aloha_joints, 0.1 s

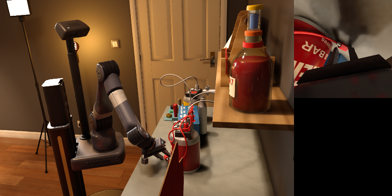R joints 65 35 98 49 60 10, 363 -305 26, 59 30 -75, -80 36 -48, 32. Torso joints 398. Base. Camera 170 -1407 733, 11 94 -34, 99 -14 -8
[1.135, 0.615, 1.715, 0.861, 1.045, 0.180, 0.29, 0.398, 0.000, 0.000, 0.000]

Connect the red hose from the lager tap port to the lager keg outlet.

[1.109, 0.595, 1.724, 0.825, 1.000, 0.259, 0.29, 0.398, 0.000, 0.000, 0.000]
